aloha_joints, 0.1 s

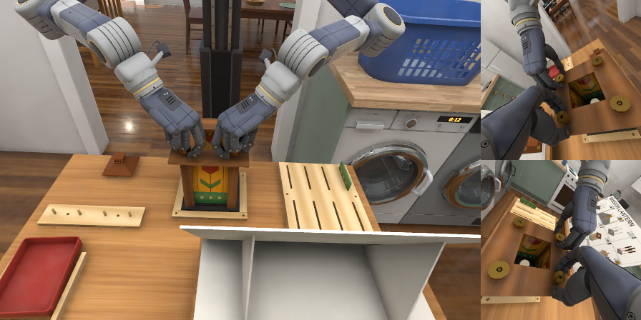R joints 39 60 -87 85 75 -56 -27, 503 -54 187, 0 -1 -100, 39 92 0, 31, tips 15 24 124, 24 70 125, 6 69 125, -10 40 66, -21 39 60. L joints 38 60 -86 82 80 -58 -35, 504 59 187, 1 1 -100, -30 95 1, 31, tips 15 -24 125, 24 -70 125, 6 -70 125, -10 -40 66, -21 -39 60. Torso joints 756. Base. Camera 973 46 577, -74 4 -67, 0 100 6
[0.669, 1.055, -1.499, 1.439, 1.393, -1.017, -0.618, 0.32, 0.015, -0.024, 0.125, 0.024, -0.070, 0.125, 0.006, -0.070, 0.125, -0.010, -0.040, 0.066, -0.021, -0.039, 0.060, 0.679, 1.041, -1.511, 1.481, 1.308, -0.986, -0.473, 0.32, 0.015, 0.024, 0.124, 0.024, 0.070, 0.125, 0.006, 0.069, 0.125, -0.010, 0.040, 0.066, -0.021, 0.039, 0.060, 0.756, 0.000, 0.000, 0.000]

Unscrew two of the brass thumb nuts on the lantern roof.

[0.555, 1.088, -1.422, 1.239, 1.628, -1.204, -1.095, 0.32, 0.015, -0.024, 0.125, 0.024, -0.070, 0.125, 0.006, -0.069, 0.125, -0.010, -0.040, 0.066, -0.021, -0.039, 0.060, 0.709, 0.991, -1.549, 1.621, 0.931, -0.976, 0.092, 0.32, 0.015, 0.024, 0.124, 0.024, 0.069, 0.125, 0.006, 0.069, 0.125, -0.010, 0.040, 0.066, -0.022, 0.039, 0.060, 0.756, 0.000, 0.000, 0.000]
